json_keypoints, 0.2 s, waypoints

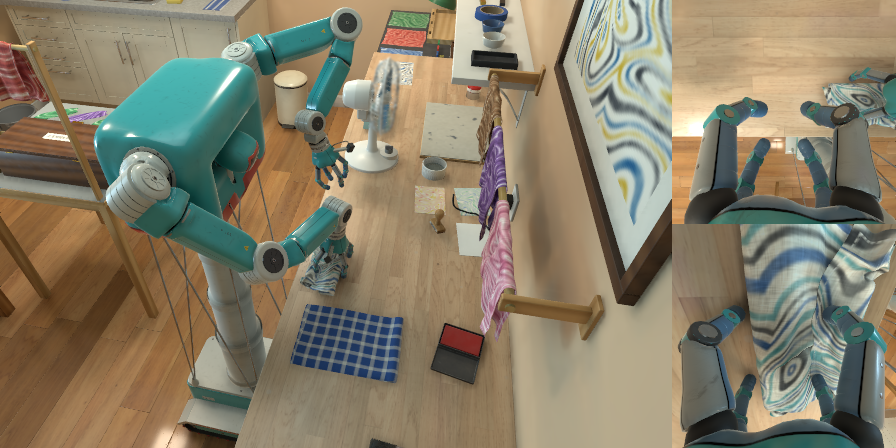R 351 43 924, -5 1 -100, -71 70 4, 103, tips 0 -58 123, 58 0 123, 0 58 124, -58 0 123. L 315 242 1081, 35 1 -94, 68 -69 24, 50, tips 0 32 123, 32 0 123, 0 -31 123, -32 0 123. Base. Camera 582 -909 2011, -16 71 -69, 98 22 -1
{"right": {"points": [357.7, 42.6, 1043.9, 395.0, 0.4, 921.5, 307.6, 86.3, 926.7], "thumb": [0.0, -58.3, 123.5], "index": [58.1, 0.0, 123.4], "middle": [0.0, 57.8, 123.6], "ring": [-58.1, 0.0, 123.3]}, "left": {"points": [273.5, 240.7, 1193.2, 338.7, 217.5, 1089.1, 291.4, 266.0, 1072.1], "thumb": [0.0, 31.8, 123.2], "index": [31.6, 0.0, 123.1], "middle": [0.0, -31.5, 123.3], "ring": [-31.8, 0.0, 123.1]}, "base": [0.0, 0.0, 0.000]}

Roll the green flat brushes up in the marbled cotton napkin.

{"right": {"points": [358.0, 42.6, 1043.7, 387.5, 7.9, 921.7, 315.5, 78.6, 926.0], "thumb": [0.0, -46.4, 123.5], "index": [47.0, 0.0, 123.4], "middle": [0.0, 46.8, 123.6], "ring": [-46.5, 0.0, 123.3]}, "left": {"points": [273.4, 240.5, 1193.2, 338.8, 217.4, 1089.1, 291.3, 266.1, 1072.1], "thumb": [0.0, 31.9, 123.2], "index": [31.7, 0.0, 123.1], "middle": [0.0, -31.6, 123.3], "ring": [-31.9, 0.0, 123.1]}, "base": [0.2, 0.0, 0.000]}
